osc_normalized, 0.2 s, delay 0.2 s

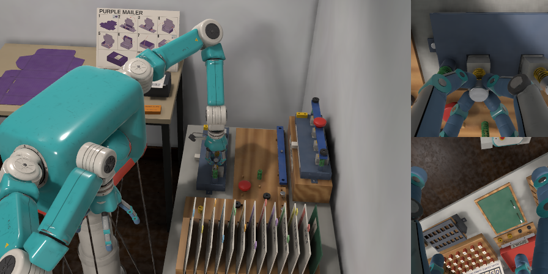R 282 -248 401, 0 0 -100, 79 62 0, 126, tips 0 -73 123, 72 0 123, 0 72 123, -72 0 123. L 265 420 91, 0 2 -100, -93 38 0, 14, tips 0 13 123, 14 0 123, 0 -15 123, -14 0 122. Base. Camera 896 -935 1388, -35 70 -62, 89 45 1

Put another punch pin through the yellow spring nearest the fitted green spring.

[0.000, 0.000, 0.000, 0.000, 0.000, 0.000, -1.00, 0.000, 0.000, 0.000, 0.000, 0.000, 0.000, 0.000, 0.000, 0.000, 0.000, 0.000, 0.000, -0.001, 0.002, -0.008, 0.000, 0.000, 0.000, 1.00, 0.000, 0.000, 0.000, 0.000, 0.000, 0.000, 0.000, 0.000, 0.000, 0.000, 0.000, 0.000, 0.000, 0.000, 0.000]
